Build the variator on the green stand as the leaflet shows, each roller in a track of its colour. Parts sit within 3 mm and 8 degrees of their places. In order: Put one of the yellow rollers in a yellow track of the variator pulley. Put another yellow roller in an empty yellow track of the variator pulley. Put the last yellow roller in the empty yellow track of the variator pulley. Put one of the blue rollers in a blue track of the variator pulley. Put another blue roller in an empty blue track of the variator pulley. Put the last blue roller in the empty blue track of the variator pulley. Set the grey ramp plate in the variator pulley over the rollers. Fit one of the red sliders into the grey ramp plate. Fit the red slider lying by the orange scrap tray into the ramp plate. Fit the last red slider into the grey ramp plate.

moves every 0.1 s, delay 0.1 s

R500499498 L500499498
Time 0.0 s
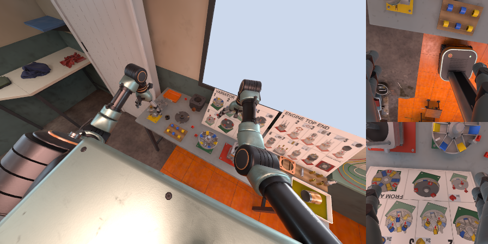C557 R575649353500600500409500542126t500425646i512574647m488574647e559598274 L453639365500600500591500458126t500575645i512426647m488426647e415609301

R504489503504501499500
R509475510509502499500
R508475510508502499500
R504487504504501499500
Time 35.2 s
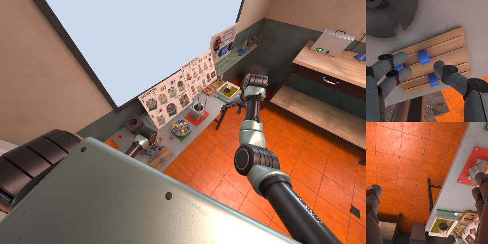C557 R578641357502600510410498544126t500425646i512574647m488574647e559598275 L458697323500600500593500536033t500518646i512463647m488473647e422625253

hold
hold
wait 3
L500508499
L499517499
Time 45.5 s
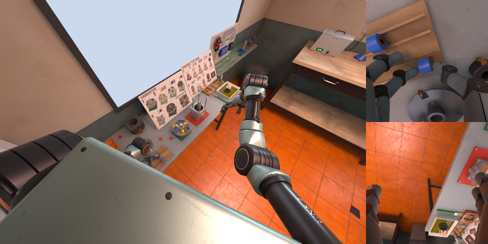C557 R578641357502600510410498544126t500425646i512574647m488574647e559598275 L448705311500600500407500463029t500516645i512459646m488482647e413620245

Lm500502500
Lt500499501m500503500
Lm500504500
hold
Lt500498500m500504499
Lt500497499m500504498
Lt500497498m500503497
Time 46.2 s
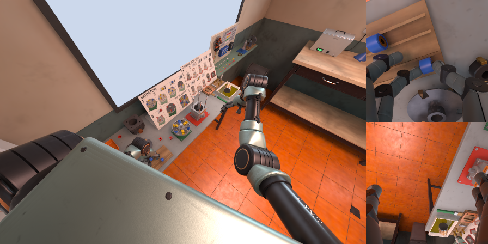C557 R578641357502600510410498544126t500425646i512574647m488574647e559598275 L448705311500600500407500463027t500516646i512459646m488486647e413620245

Lt500497497
L501497500t500497497m500502497
L503487502
L507476505501498500500
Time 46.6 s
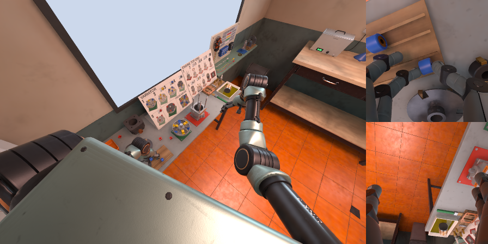C557 R578641357502600510410498544126t500425646i512574647m488574647e559598275 L449705311500600500407500463026t500515645i512459646m488485646e413620245

L518470514500495500500
L530469525500493500500
L537471532500491500500
L540474534500490500500
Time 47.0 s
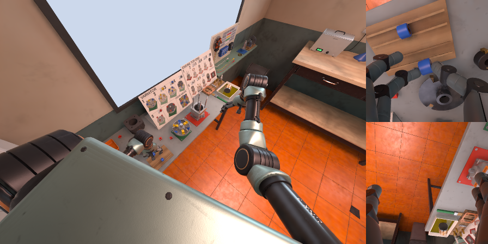C556 R578641357502600510410498544126t500425646i512574647m488574647e559598275 L456693318500600500410500457026t500515644i512459646m488485645e418623249

L541477535500489500500
L542478535500488500500
L541480534500489500500
L542481535501489500500
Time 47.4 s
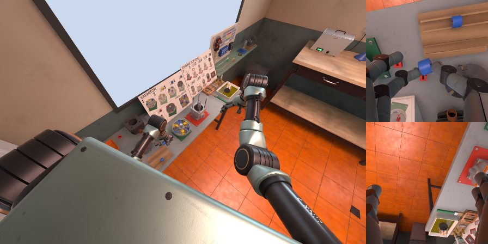C557 R578641357502600510410498544126t500425646i512574647m488574647e559598275 L473683333500600500418500443026t500515644i512459646m488485645e438630262

L543482537501488500500
L543485537500488500500
L543489536500490500500
L543493536501491500500
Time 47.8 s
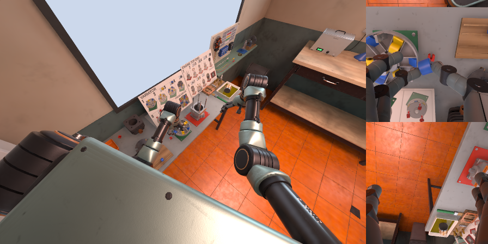C557 R578641357502600510410498544126t500425646i512574647m488574647e558598275 L492676349500600500429500429026t500515644i512459646m488485645e459628277

L537503531501492500500
L528512524501493499500
L516519513
L505521504
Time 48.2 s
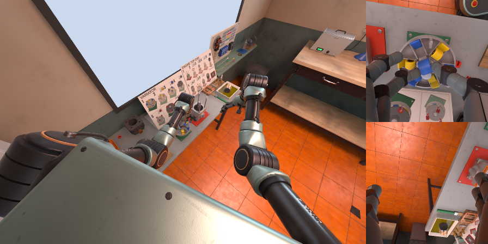C557 R578641357502600510410498544126t500425646i512574647m488574647e558598274 L508678363499600500439499421026t500515644i512459646m488485645e472621291

L500514499
hold
hold
L500499499
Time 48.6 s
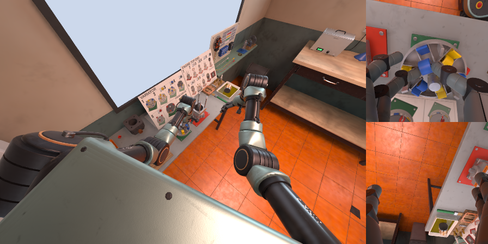C557 R578641357502600510410498544126t500425646i512574647m488574647e558598274 L510684364500600500439500421026t500515644i512459646m488485645e473620293

L500501499500499500500
L499506500498497501500
L498512500496495501500
L498513499
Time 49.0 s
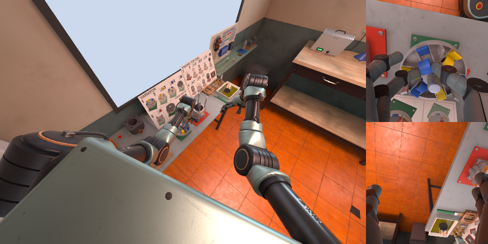C557 R578641357502600510410498544126t500425646i512574647m488574647e558598274 L509685364500600499441499419026t500515644i512459646m488485645e473619294

L499512499
L499509498
L499506498
hold
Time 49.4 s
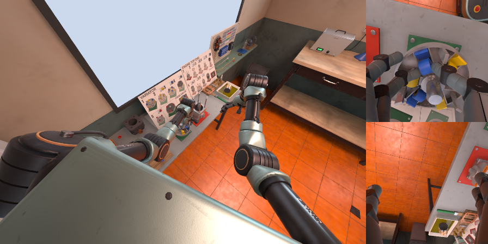C557 R578641357502600510410498544126t500425646i512574647m488574647e558598274 L509691364499600497443497418026t500515644i512459646m488485645e473618296

L500500499
hold
hold
Lt500504502m500491500
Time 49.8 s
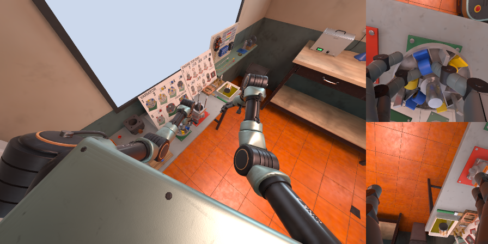C557 R578641357502600510410498544126t500425646i512574647m488574647e558598274 L509692364499600497443497418026t500515644i512459646m488485645e473618296

Lt500506504m500487499
Lt500508504m500488498
Lt500502501m500494500
Lt500499499m500501502
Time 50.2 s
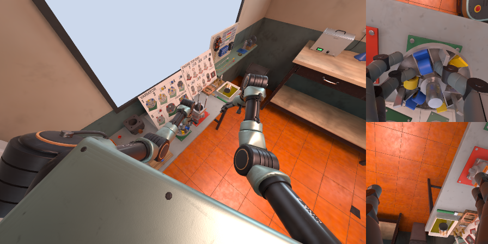C557 R578641357502600510410498544126t500425646i512574647m488574647e558598274 L509692365499600497443497418035t500519647i512459646m488475644e473618296

Lt500496497m500503502
Lt500497498m500504501
Lt500499499m500503501
hold
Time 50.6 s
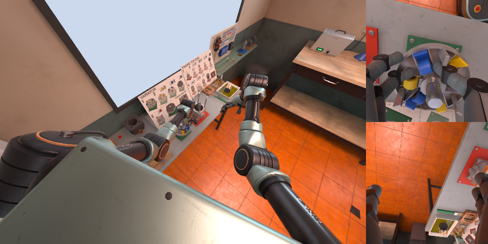C557 R578641357502600510410498544126t500425646i512574647m488574647e558598274 L509692364499600497443497418032t500516645i512459646m488475645e473618296

Lt500501501
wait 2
L500496498
L499492498
L499484498
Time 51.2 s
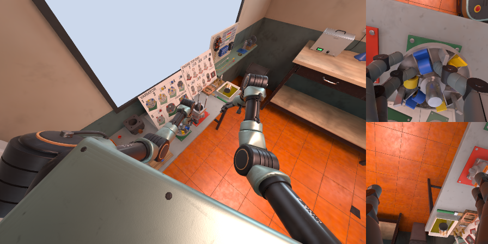C557 R578641357502600510410498544126t500425646i512574647m488574647e558598274 L509691364499600497443497418032t500517646i512459646m488477646e473618296

L499476497
L495470491500502500500
L488470482500505500500
L477478469500508500500
